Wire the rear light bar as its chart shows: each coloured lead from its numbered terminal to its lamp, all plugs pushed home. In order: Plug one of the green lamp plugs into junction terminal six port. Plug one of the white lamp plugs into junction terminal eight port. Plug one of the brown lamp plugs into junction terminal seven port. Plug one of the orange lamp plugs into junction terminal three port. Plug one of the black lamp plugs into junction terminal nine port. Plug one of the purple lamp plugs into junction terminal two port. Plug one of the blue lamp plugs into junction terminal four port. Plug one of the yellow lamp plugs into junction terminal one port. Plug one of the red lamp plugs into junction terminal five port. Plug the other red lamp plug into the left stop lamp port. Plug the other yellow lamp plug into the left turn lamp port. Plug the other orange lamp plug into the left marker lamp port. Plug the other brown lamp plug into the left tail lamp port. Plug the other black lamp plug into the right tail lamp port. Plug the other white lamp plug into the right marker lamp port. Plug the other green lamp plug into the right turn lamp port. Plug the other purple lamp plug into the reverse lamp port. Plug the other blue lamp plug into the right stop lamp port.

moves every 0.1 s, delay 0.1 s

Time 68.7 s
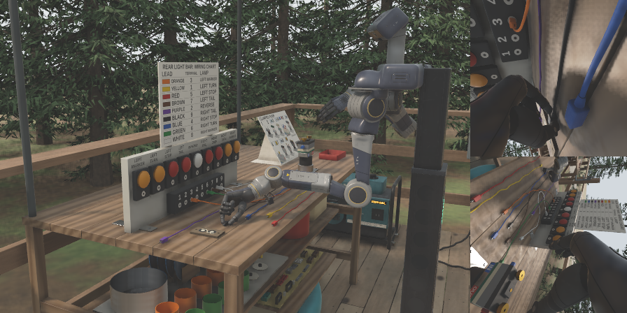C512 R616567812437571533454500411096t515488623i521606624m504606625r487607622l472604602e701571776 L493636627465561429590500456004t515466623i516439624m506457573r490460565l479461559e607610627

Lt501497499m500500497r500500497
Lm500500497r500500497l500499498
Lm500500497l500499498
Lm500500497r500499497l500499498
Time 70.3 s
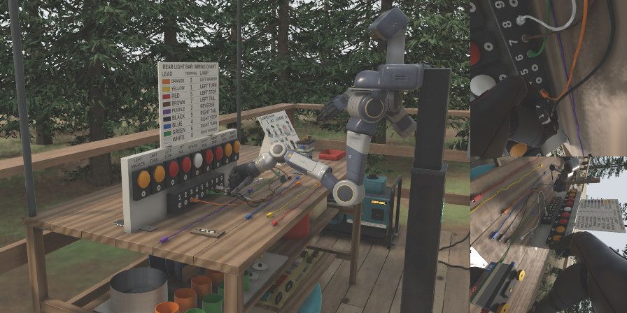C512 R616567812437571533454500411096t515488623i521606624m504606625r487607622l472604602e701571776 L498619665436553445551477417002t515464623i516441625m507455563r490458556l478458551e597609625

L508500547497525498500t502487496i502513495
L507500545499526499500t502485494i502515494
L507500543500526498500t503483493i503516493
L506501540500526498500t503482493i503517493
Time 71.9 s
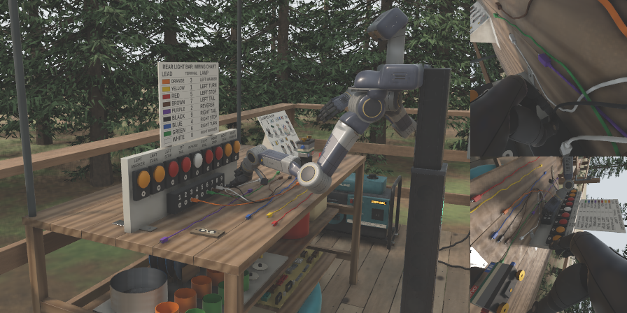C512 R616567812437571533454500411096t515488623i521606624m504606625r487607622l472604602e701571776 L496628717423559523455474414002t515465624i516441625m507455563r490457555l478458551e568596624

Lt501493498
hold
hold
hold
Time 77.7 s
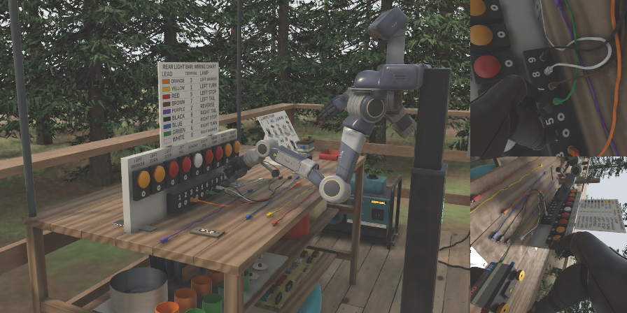C512 R616567812437571533454500411096t515488623i521606624m504606625r487607622l472604602e701571776 L487616673429567476525492404013t515473625i515434626m507456574r490460566l478461560e587605620

L477499447505476497500
L477498446505476498500
L477499446505476498500
L477499446505476497500
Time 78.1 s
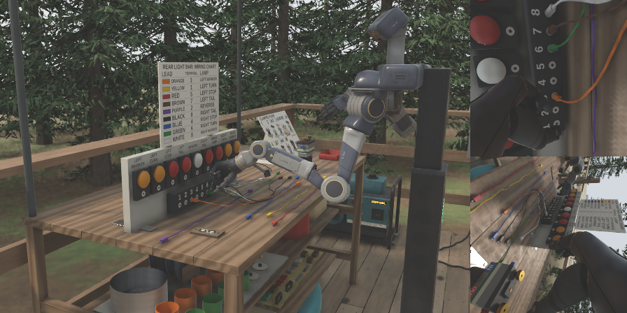C512 R616567812437571533454500411096t515488623i521606624m504606625r487607622l472604602e701571776 L478616652442571460554497416013t515473625i515434626m507456574r490460566l478461560e585604618

L476499447505476497500
L475499447505476498500
L475500448505476498500
L474500450505477498500
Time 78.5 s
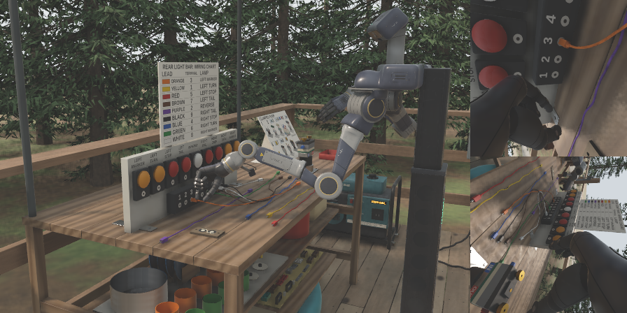C512 R616567812437571533454500411096t515488623i521606624m504606625r487607622l472604602e701571776 L466616625465578448583500445013t515473625i515434626m507456574r490460566l478461560e576600617

L477500458504481498500e476484494
L483500467503485499500e481486494
L491500481502491500500
L497500494501497500500
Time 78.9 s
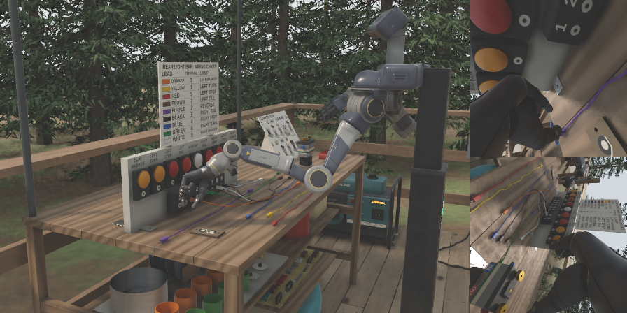C512 R616567812437571533454500411096t515488623i521606624m504606625r487607622l472604602e701571776 L460617614477581446592500461013t515473625i515434626m507456574r490460566l478461560e568594615

L500499499
hold
hold
hold
B500503500
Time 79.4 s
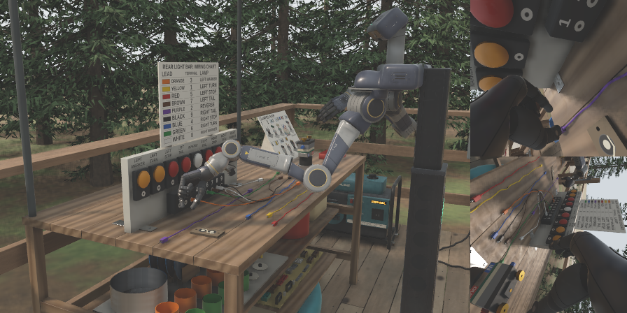C512 R616567812437571533454500411096t515488623i521606624m504606625r487607622l472604602e701571776 L460617614477581446592500461013t515473625i515434626m507456574r490460566l478461560e568594615

B500513500
B500528500
B500542500
B500550500
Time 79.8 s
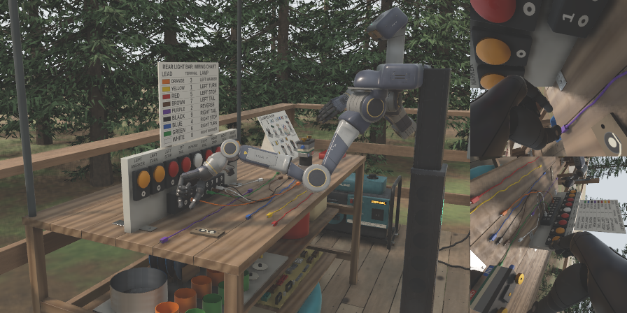C512 R613568806437571532454499411096t515488623i521606624m504606625r487607622l472604602e696571766 L457616608477580445592500461013t515473625i515434626m507456574r490460566l478461560e563594605

B500551500
B499543500
B499530500
B500513500
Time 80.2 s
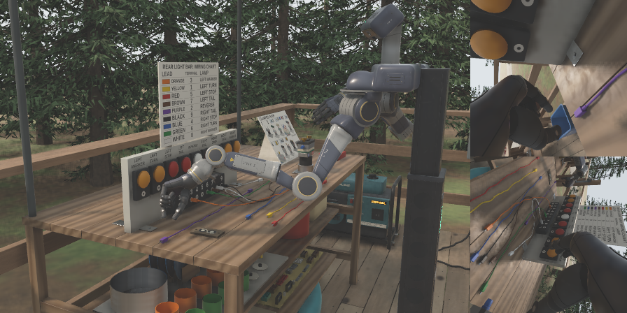C512 R602566784438571533454501411096t515488623i521606624m504606625r487607622l472604602e687571749 L446618587477581446592500461013t515473625i515434626m507456574r490460566l478461560e555594589

hold
L503497505
hold
hold
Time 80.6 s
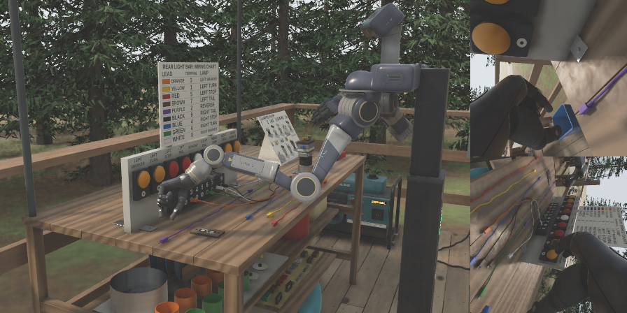C512 R603567786437571532454499411096t515488623i521606624m504606625r487607622l472604602e687571749 L447616588477581445592500461013t515473625i515434626m507456574r490460566l478461560e554594589

hold
hold
hold
hold
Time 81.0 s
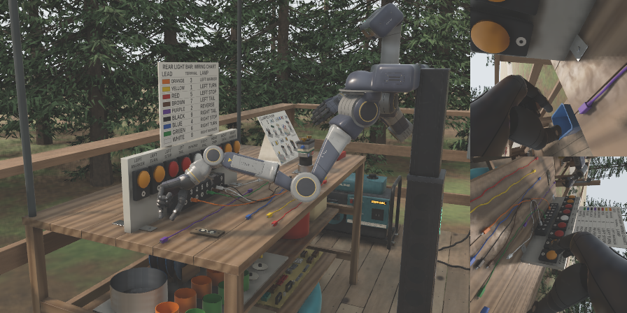C512 R602567785437571533454500411096t515488623i521606624m504606625r487607622l472604602e687571749 L446617587477581446592500461013t515473625i515434626m507456574r490460566l478461560e554594588

hold
L499511502494501503500
L498523503488502506500
L498529505485502506500
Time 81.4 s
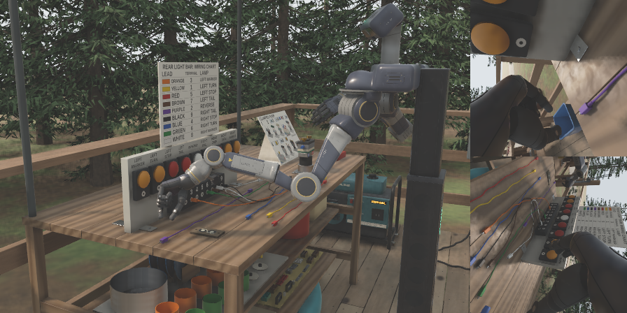C512 R602567785437571533454500411096t515488623i521606624m504606625r487607622l472604602e687571749 L446621588473575439592500460013t515473625i515434626m507456574r490460566l478461560e557596590

L498528506485503506500
L499526506490503505500
L500523503495502503500t500498500i500502500
L500519501t500494499i501506499r500500499l500500499
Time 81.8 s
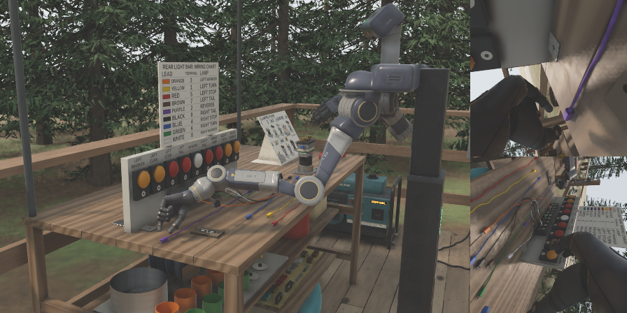C512 R602567785437571533454500411096t515488623i521606624m504606625r487607622l472604602e687571749 L444632590466562429590500457012t515472625i515434626m507456574r490460566l478461560e559599592

L500514499499500501500t500497500i500503500r500501500l501500500
Lt500494499i501506499r500500499l501500499
L501502499t499500500i500499500r500500501l501500500
Lt500501500
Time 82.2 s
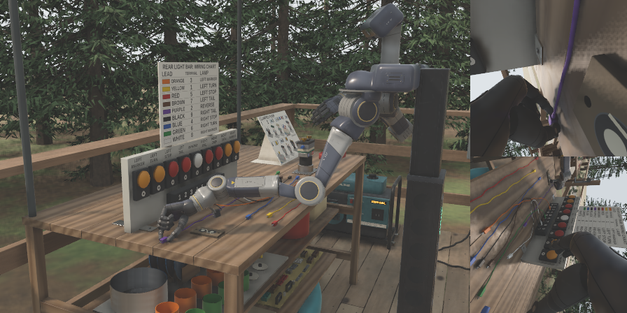C512 R602567785437571533454500411096t515488623i521606624m504606625r487607622l472604602e687571749 L444636590466561429590500457004t515467624i516440625m507456574r490460565l479461559e560599593

Lt500497500i500504500
Li500503500
Li500504500
Lt500499500i500501500
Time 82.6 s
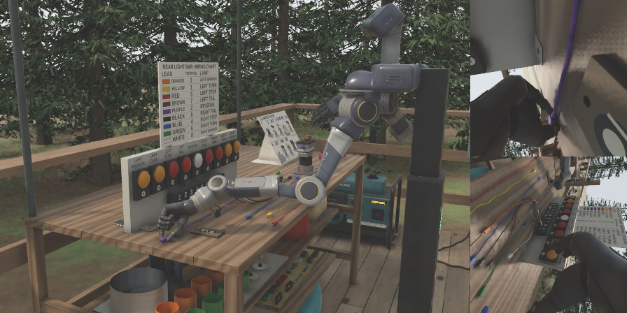C512 R602567785437571533454500411096t515488623i521606624m504606625r487607622l472604602e687571749 L444636590466561429590500457003t515466624i516440626m507456574r490460566l479461559e560599593

Lt501494498i501507498m500500499r500500499
Lt501489496i502512496m500500497r500500497l500500498
Lt501486495i502514494
Lt501492498i502510497m500500497r500500497l501500497
Lt500495499i501506498m500500497r500500497
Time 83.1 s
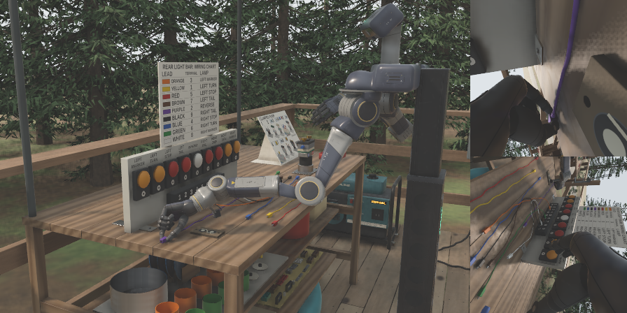C512 R602567785437571533454500411096t515488623i521606624m504606625r487607622l472604602e687571749 L444636589466561429590500457001t515465624i516442625m507456571r490460564l479461558e560599593

Lm500500497r500500497l500500498
Lm500500497r500500497l500500498
Lt501494498m500500497l500500498
hold
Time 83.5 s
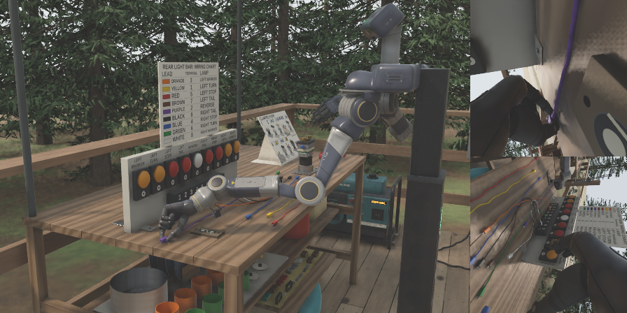C512 R602567785437571533454500411096t515488623i521606624m504606625r487607622l472604602e687571749 L444636589466561429590500457002t515466624i516442625m507456568r490460560l479461555e560599593

L501494499t501491498i501508498m500500497r500499498l500499498
L501484499t501491497i501509497
L502472501500504501500m500499498r500499498
L505462505500512503500t501491497m500499498r500499498l500499499
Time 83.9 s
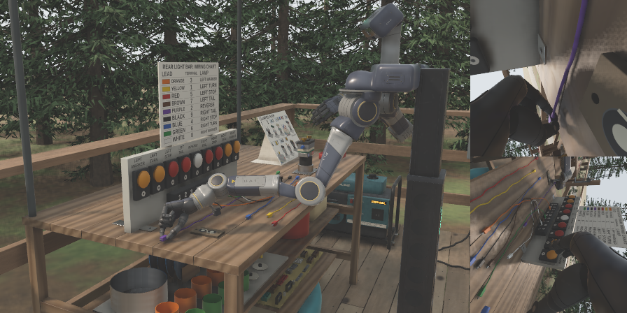C512 R602567785437571533454500411096t515488623i521606624m504606625r487607622l472604602e687571749 L444630590464561430589501455002t515465624i516442625m507456565r490459558l479460553e560599592

L512464516500519505500
L519476531500523505500t501490497i501510497l500499499
L523490541500524504500t502487496i502512496r499499499l500499499e526509491
L523497543499525502500t502485495i503514495e522506490
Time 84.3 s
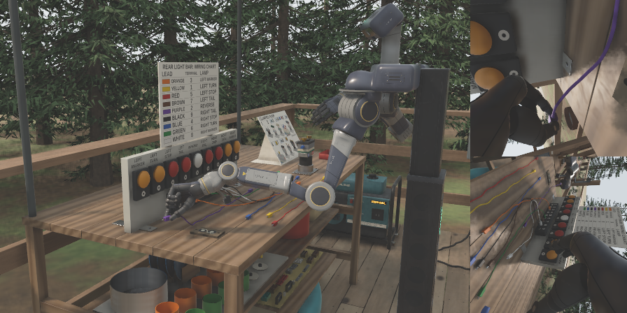C512 R602567785437571533454500411096t515488623i521606624m504606625r487607622l472604602e687571749 L451619603439558445570506429002t515465624i516442625m507455563r490458557l478459552e571603588

L521500541499525501500t502483495i503516494r499499499e516503489
L520500538498525500500t502482494i503518493r500499499
L520501536496525498500t503480492i503520491
L518501534495525498500
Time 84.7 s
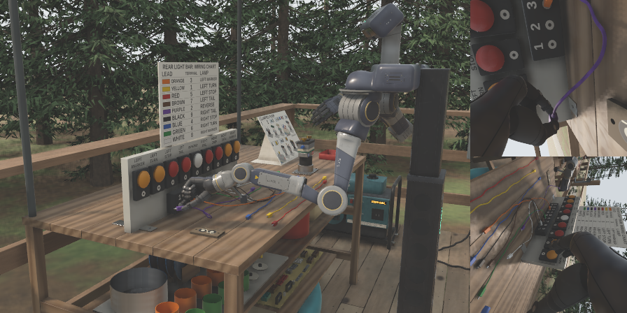C512 R602567785437571533454500411096t515488623i521606624m504606625r487607622l472604602e687571749 L459618621423556469539503408001t515464624i518442625m507455563r490457556l478458551e576604583

L517501532494525498500
L516502531493524497500t504481493i498520491
L514503530493524497500
L512504529492524497500t508483493i494520490
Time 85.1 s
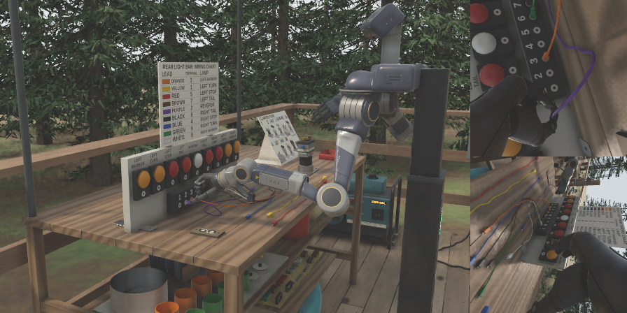C512 R602567785437571533454500411096t515488623i521606624m504606625r487607622l472604602e687571749 L465619634418556490508494400000t512461623i528445625m507455563r490457556l478458551e571599574

L509506528491524498500t506484494i490514494
L506509528491524499500t507488496i490512495
L501514524491523499500t509485495i496517493
L495517520492521500500t509487496i499518492
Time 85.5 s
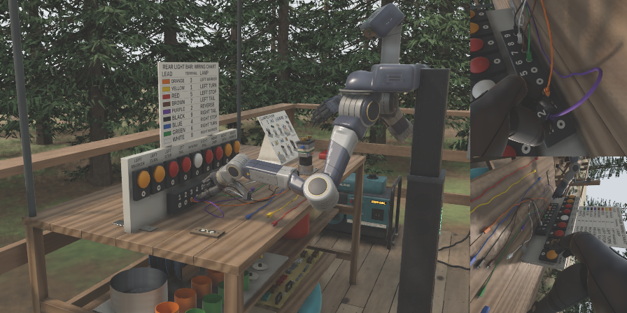C512 R602567785437571533454500411096t515488623i521606624m504606625r487607622l472604602e687571749 L468622648419558512472480406000t507461622i518442626m507455563r490457556l478458551e559590572

L491514516494515500500t509483494i502521491
L490508511497507500500t508485495i498517492
L492503506500502500500t507490497i502511495m500500499
L497500502t505492498i502509497
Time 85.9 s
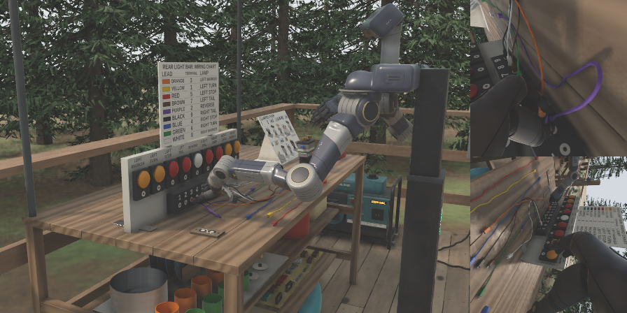C512 R602567785437571533454500411096t515488623i521606624m504606625r487607622l472604602e687571749 L464628655423560522456474414000t508464623i516444625m507455563r490457556l478458551e551586576

Lt504491498
hold
Lt503490497
hold
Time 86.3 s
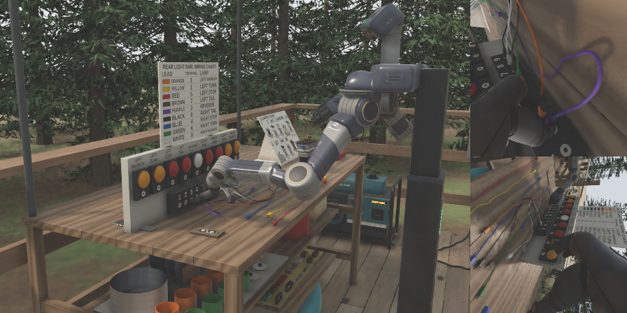C512 R602567785437571533454500411096t515488623i521606624m504606625r487607622l472604602e687571749 L464628655423559522456474414001t508465624i517444625m507455562r490457556l478458551e551586576

L498502496
L496503492
L495502494
L495501499
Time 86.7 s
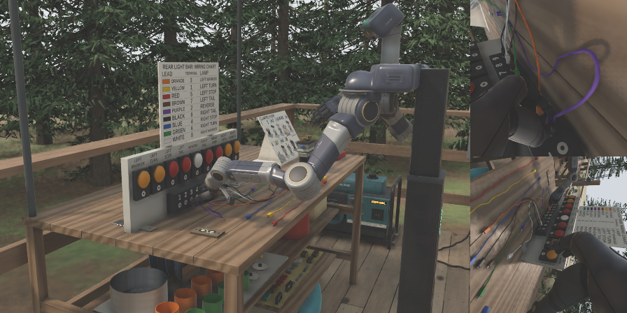C512 R602567785437571533454500411096t515488623i521606624m504606625r487607622l472604602e687571749 L462629653423559522456474414000t508465623i517443625m507455562r490457556l478458551e550586577

L496500502
L496499502
L497498501
L499497501
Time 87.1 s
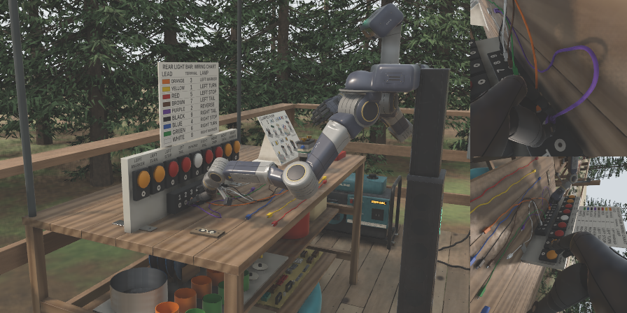C512 R602567785437571533454500411096t515488623i521606624m504606625r487607622l472604602e687571749 L460629654423559522456474414000t508465623i517443625m507455562r490457556l478458551e549586578

L500498499
L500499497
L500501497
L500502498
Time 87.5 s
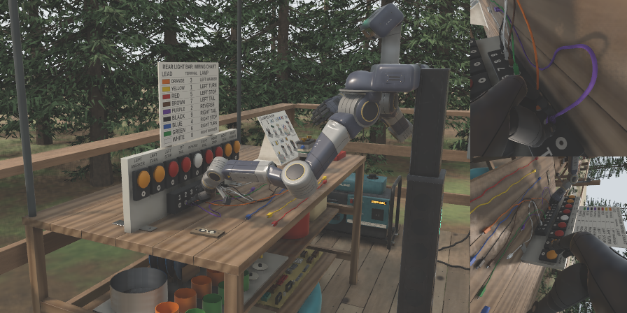C512 R602567785437571533454500411096t515488623i521606624m504606625r487607622l472604602e687571749 L460629654423559522456474414000t508465623i517444625m507455562r490457556l478458551e549585578

L501502500
L501502501
L502501502
L502499502
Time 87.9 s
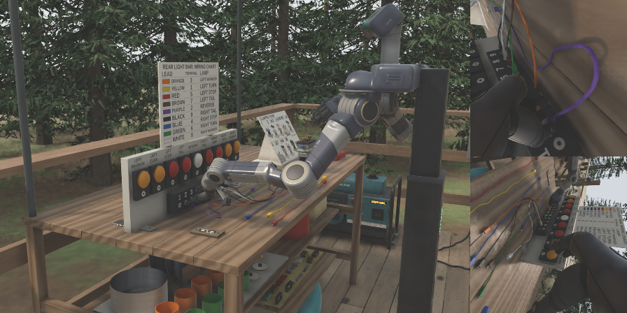C512 R602567785437571533454500411096t515488623i521606624m504606625r487607622l472604602e687571749 L460630654423559522456474414000t508465623i517444625m507455562r490457556l478458551e549586578

L502498501
L502497500
L501497499
L500497498
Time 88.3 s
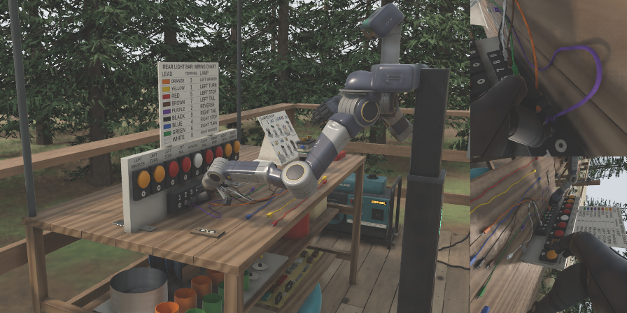C512 R602567785437571533454500411096t515488623i521606624m504606625r487607622l472604602e687571749 L461629655423559522456474414000t508465623i517444625m507455562r490457556l478458551e549586578

L499498498
L499500499
L500501499
hold
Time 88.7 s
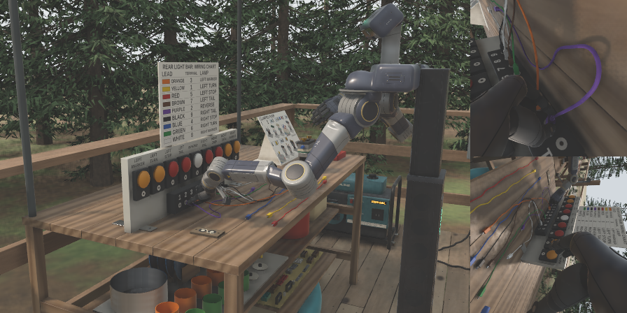C512 R602567785437571533454500411096t515488623i521606624m504606625r487607622l472604602e687571749 L460629655423559522456474414000t508465623i517444625m507455562r490457556l478458551e548586578

L500500500
L500500500
hold
L500499501t504484495i502514494m500500501
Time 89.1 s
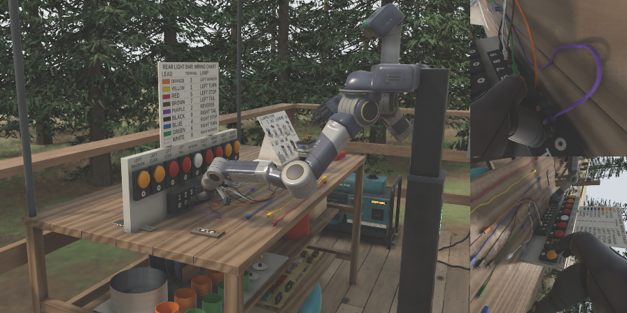C512 R602567785437571533454500411096t515488623i521606624m504606625r487607622l472604602e687571749 L460629655423559522456474414001t508465623i517444625m507455562r490457556l478458551e548586579

L501498503t503486496i502513495
L501498504t503484495i502514494
L501498505t503481493i502516493
L501498504t503478492i502519492
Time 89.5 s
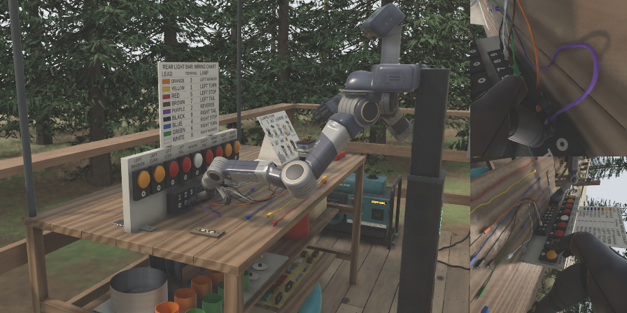C512 R602567785437571533454500411096t515488623i521606624m504606625r487607622l472604602e687571749 L460628656422559522456474414000t508465623i518445625m507455563r490457556l478458551e548585579

Lt503475490i502521490
L500500503t504473489i502524488
L498499503t506470487i505527485
L497499502t510472488i504524486
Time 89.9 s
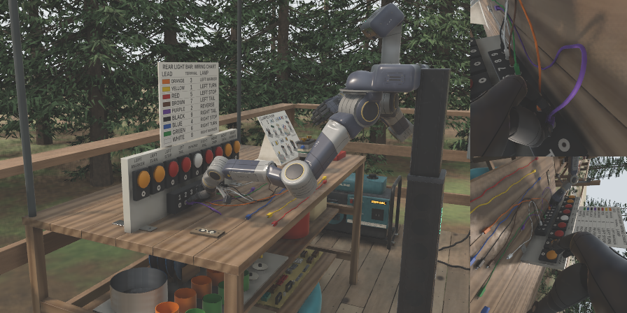C512 R602567785437571533454500411096t515488623i521606624m504606625r487607622l472604602e687571749 L460628656422559522456474414000t499461621i518450623m507455563r490457556l478458551e548585579

L497501501t521478492i503517490e494495502
L497498500t520491499i501507497
Lt518494500i501505497
Lt516494500i501504498
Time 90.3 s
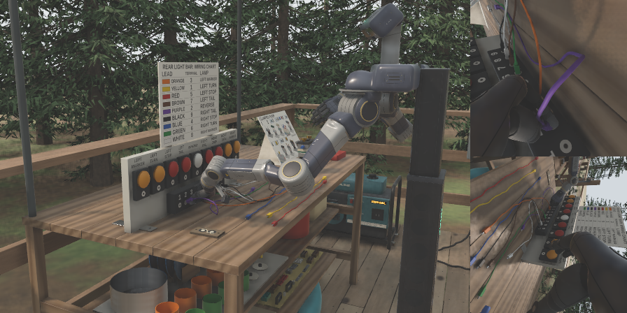C512 R602567785437571533454500411096t515488623i521606624m504606625r487607622l472604602e687571749 L459628657423560522455474414000t502443613i520466616m507453562r490457556l478458551e546584580

Lt515493499i501504497m499502500
hold
hold
L499500499t507495498i499498501
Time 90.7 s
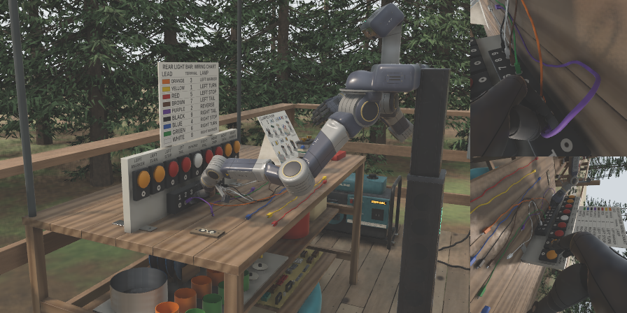C512 R602567785437571533454500411096t515488623i521606624m504606625r487607622l472604602e687571749 L459628657423559522456474414000t510443616i521469614m506453563r490457556l478458551e546584580

L499499499t507494498i500499501
L499499499t505518509i496480512m500503511r500503510l501503509
L499499499
Lt505515507
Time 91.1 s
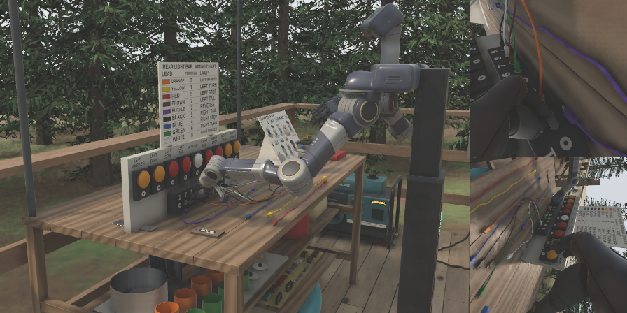C512 R602567785437571533454500411096t515488623i521606624m504606625r487607622l472604602e687571749 L458628657423559522456474414000t510448619i519463619m506456568r490460560l479460555e546583580

Lt506509504i498488505l500500502
L501499498500500499500t505516504i497481505
L505495492502499496500t505524504i497476504
L507492483503498493500t505523504i498477504
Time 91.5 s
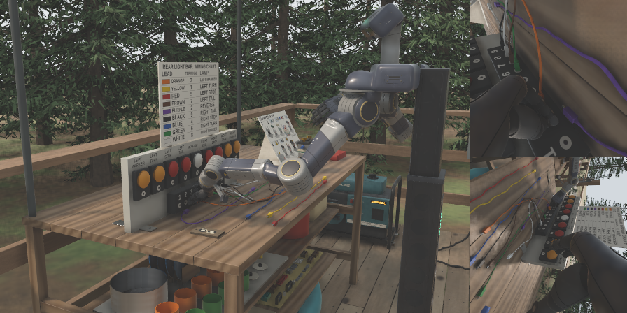C512 R602567785437571533454500411096t515488623i521606624m504606625r487607622l472604602e687571749 L458628657424561522455475414000t508453621i518455623m506456574r490460566l479461560e546583579

L504494472505497488500t506517502i499480502
L497498463506496484500i499491500
L490504459506496483500
L486510463506496484500t502500500
